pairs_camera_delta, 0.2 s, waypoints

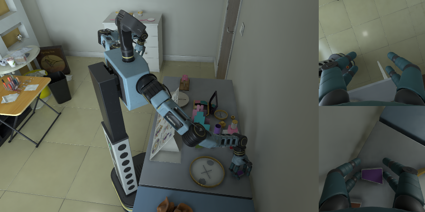R 462 387 1234, 18 93 32, -93 26 -25, 46, tips 19 -31 131, 19 31 131, -19 33 131, -19 -33 132. L -186 -422 1849, -26 62 74, 47 -59 66, 67, tips 19 42 131, 19 -42 131, -19 -41 131, -19 42 131. Base. Camera 1926, -3 -75 -66

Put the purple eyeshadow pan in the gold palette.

R: position x=-1 y=-13 z=-9 grip=+1 thumb thumb_x=+0 thumb_y=+0 thumb_z=+0 index index_x=+0 index_y=+0 index_z=+0 middle middle_x=+0 middle_y=-3 middle_z=-1 ring ring_x=+0 ring_y=+4 ring_z=-1 | L: position x=+0 y=+0 z=+0 grip=-1 thumb thumb_x=+0 thumb_y=+0 thumb_z=+0 index index_x=+0 index_y=+0 index_z=+0 middle middle_x=+0 middle_y=+0 middle_z=+0 ring ring_x=+0 ring_y=+0 ring_z=+0 | base forward=+0 left=+0 turn_left=+0.0
